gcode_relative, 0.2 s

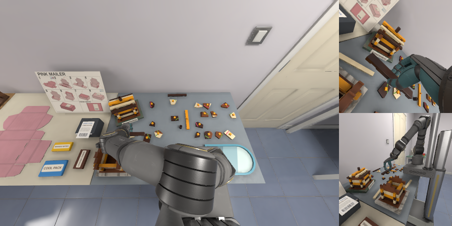R 237 377 167, 1 0 -100, 100 0 1, 16, tips 13 25 104, 17 54 105, 3 54 105. Base. Head 0 58. Camera 8 160 744, 53 0 -85, 0 -100 0

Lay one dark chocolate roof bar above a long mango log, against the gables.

G91 G1 X-39.3 Y24.2 Z13.4 A0.0 B0.0 C0.0 S1.0
